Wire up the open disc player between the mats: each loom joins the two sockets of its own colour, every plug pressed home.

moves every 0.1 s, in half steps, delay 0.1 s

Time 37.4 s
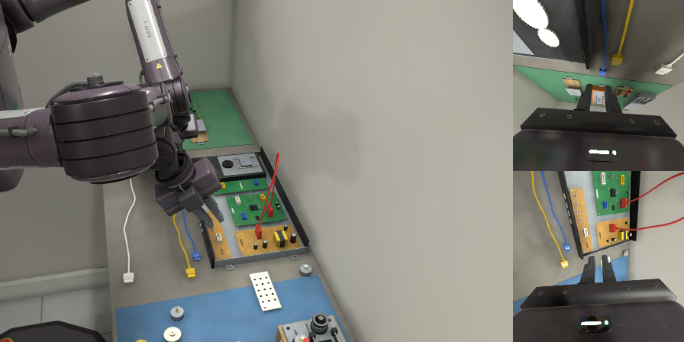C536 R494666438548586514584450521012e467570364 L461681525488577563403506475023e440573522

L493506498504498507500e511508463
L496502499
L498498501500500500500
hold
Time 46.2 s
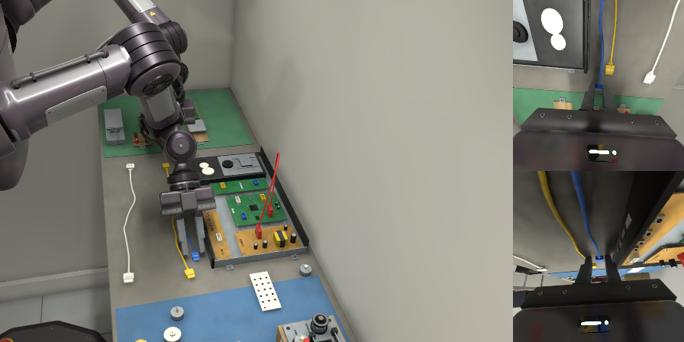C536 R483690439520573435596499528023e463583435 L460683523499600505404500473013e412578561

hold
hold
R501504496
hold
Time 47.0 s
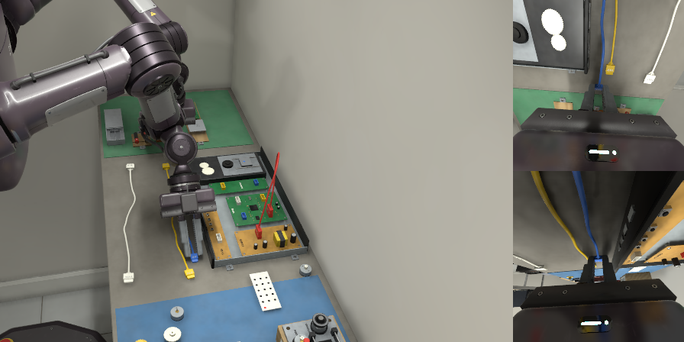C536 R483689438520574435596498528013e463582435 L460683523499600505404500473013e412577561

R501444504534526483500e513426435 L499494496499496498500
R501442504540532479500e509422424 L506474492494480489500
R500442506540534479500e508434413 L513454488488464481500
R502442508540534479500 L519446488486456475500
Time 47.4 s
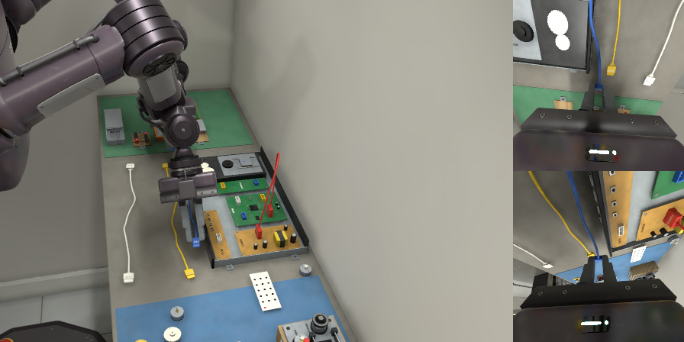C536 R484678438519584449598483508013e465567422 L461681523502600503406503466013e409577562

R507444508540532479500 L523446486485452473500
R511460509540532481500 L526452483485452473500
R515474508540532481500 L532460481485452473500
R518486509540532479500 L540470479485452473500
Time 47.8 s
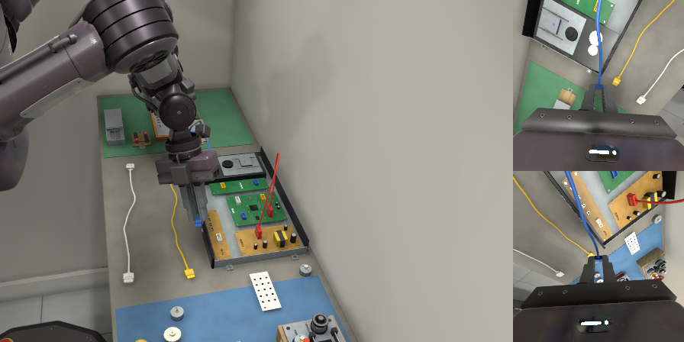C536 R485667441523593471592470477013e466558402 L466670520522598496425514435013e398578568

R516492510541532478500e510514432 L545476475485452473500
R516494510541532478500e509520436 L548484474486454475500
R516494510540534479500 L554488470485454473500
R518494509540534479500 L555492470485452473500
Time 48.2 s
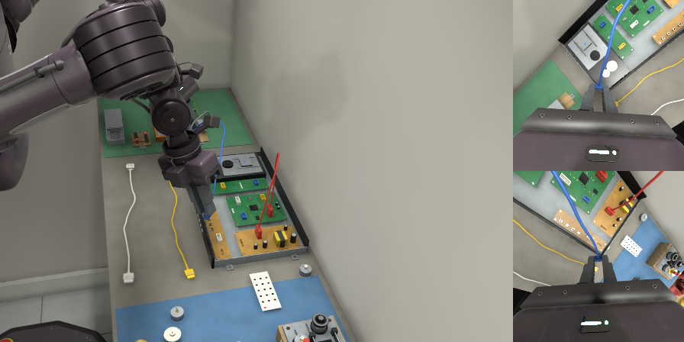C536 R489664444534594493577468445013e468559386 L476665516542591497457517411013e398579569

R518496509540532479500 L554494472485452473500
R518498509540532479500 L551498475487452473500
R518498509540532479500 L551506475487452473500
R522506510540532479500 L555530470486458477500
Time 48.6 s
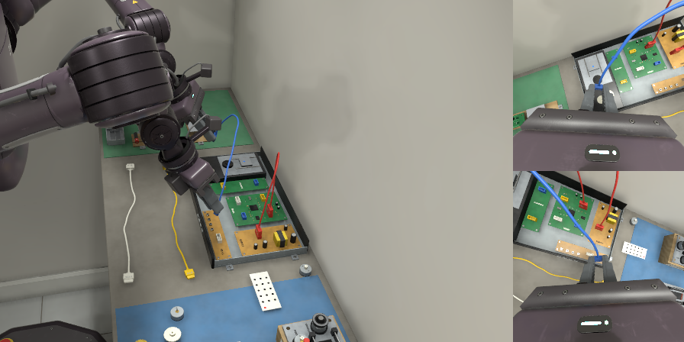C536 R494664446549587510556478420013e468563377 L489664510559581506495512401013e409581564

R526514511538530480500 L561552466490466480500e582534442
R525526511532526483500 L550556472493476485500
R519534509523518486500 L534550481495484491500
R512526505514510491500e515540501 L518534490496490495500
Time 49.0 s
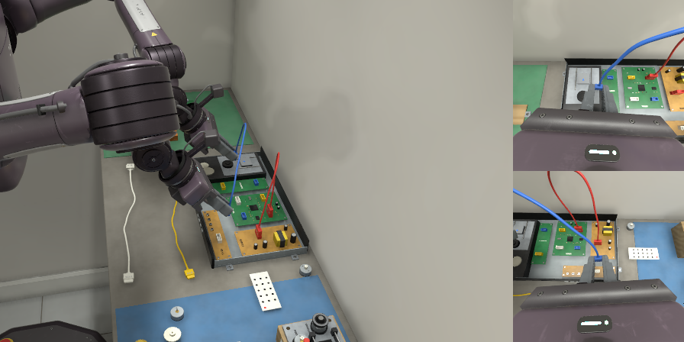C536 R499667448564574520533496406013e471570377 L501673503567572517522502402013e425588553

R503514503509506495500 L508518493499494496500
L501506496499498498500
R498500501
hold
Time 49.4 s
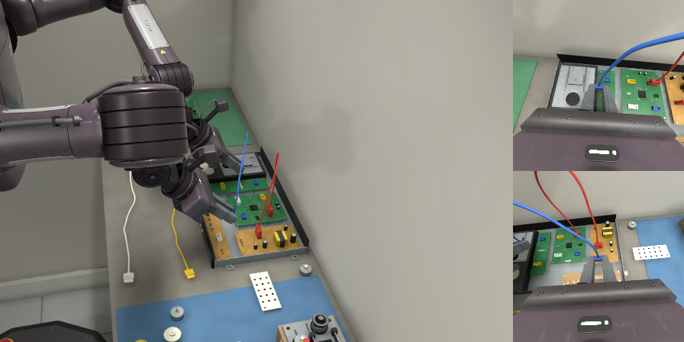C536 R501671449568570522528502404013e473576377 L504679501568571519527500404013e429592549

hold
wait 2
L498498501
R496498501
L498498501
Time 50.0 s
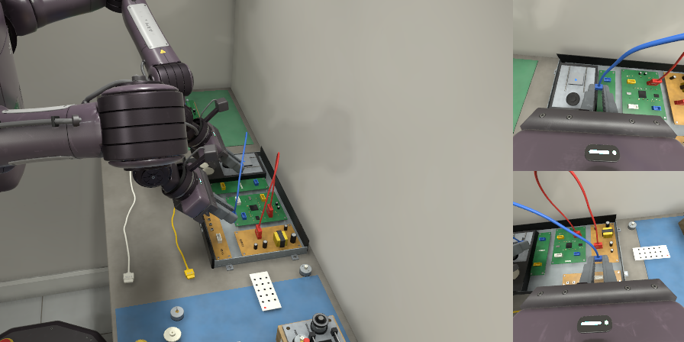C536 R501671449568570522528502404013e473576377 L504679502568571519527500404013e429592550

hold
hold
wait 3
L522502491
L543506484
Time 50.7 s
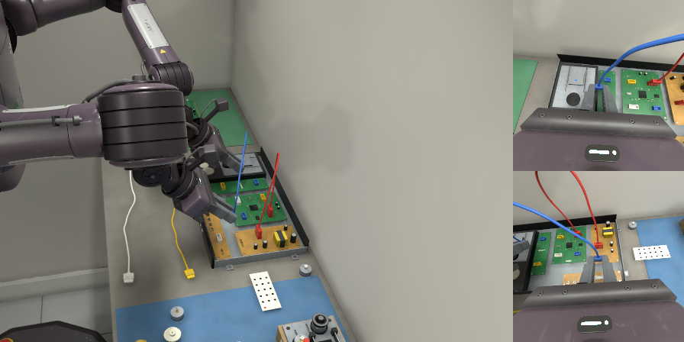C536 R501671449568570522528502404013e473576377 L504679502568571519527500404013e429592550

L543508484
L530510488
L513510494
L501510497
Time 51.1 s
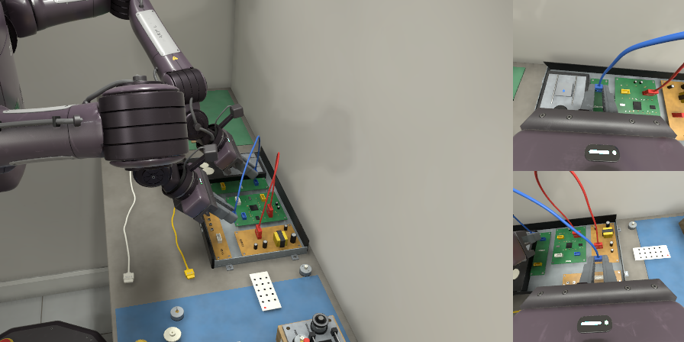C536 R502671449568570522528502404013e473576377 L513681499568571519527500404013e433594544

L498506501
hold
hold
hold
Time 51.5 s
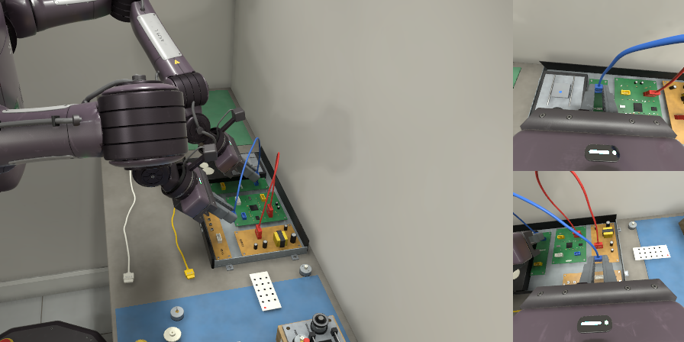C536 R501671449568570522528502404013e473576377 L514682499568571519527500404013e433595544

L497502499
L497504499
L497506499
L498508501
L498512501
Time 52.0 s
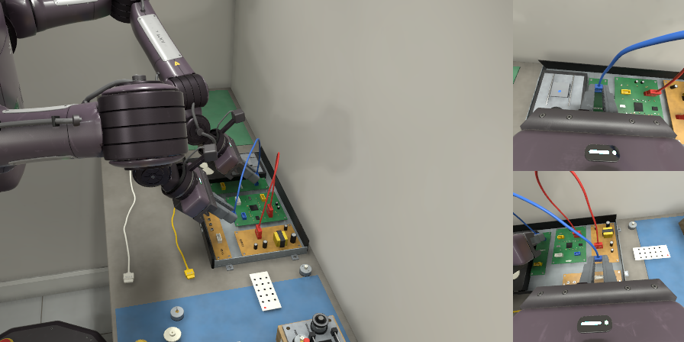C536 R501671449568570522528502404013e473576377 L514683499568571519527500404013e434595544

L498516501
L498520501
L496524501
L496526501
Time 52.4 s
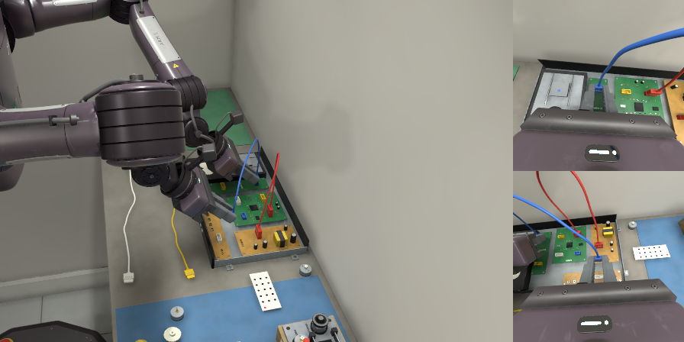C536 R501671449568570522528502404013e473576377 L514684498570569520527500404013e434596543

hold
hold
hold
L497506499
L496498499
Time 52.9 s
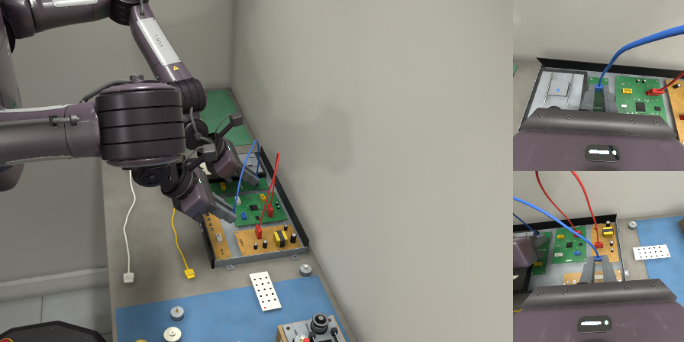C536 R501671449568570522528502404013e473576377 L514685499570569520527500404013e434597543

L496496499
hold
hold
hold
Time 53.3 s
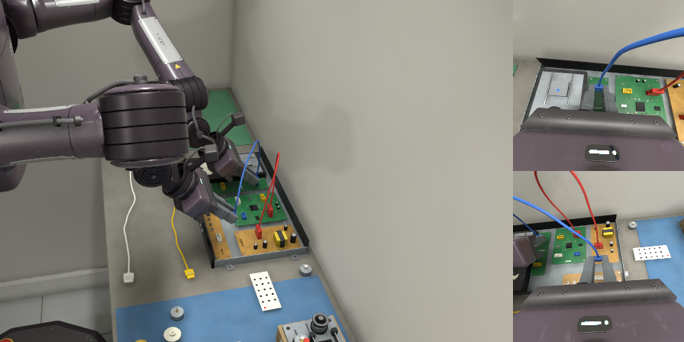C536 R502671449568570522528502404013e473576377 L514685499568571519527500404013e434596544

L497496499500500500510
L497496499500500500508
hold
hold
hold
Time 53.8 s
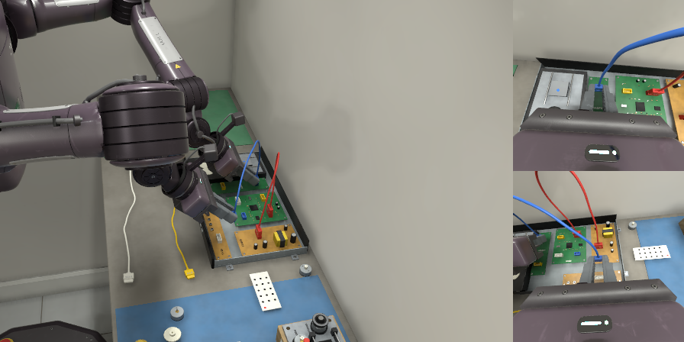C536 R501671449568570522528502404013e473576377 L514685499568571519527500404014e434596544

L496496499
L494496500
L482480495e499490503
L464460493503502501500e494476506
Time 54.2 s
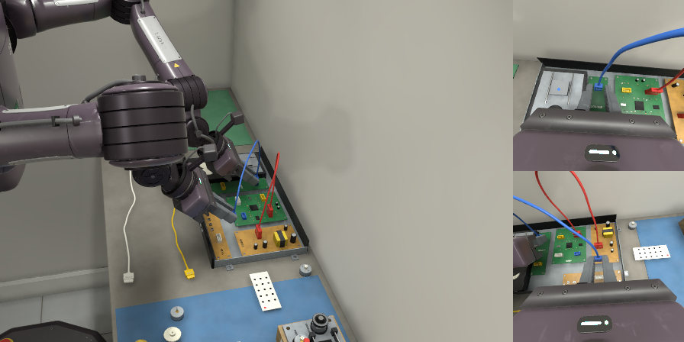C536 R501671449568570522528502404013e473576377 L513684498568571519527500404021e434596544

L446444500510512505500
L430434512518526509493
L423436529526540515500
L422444539533548519491
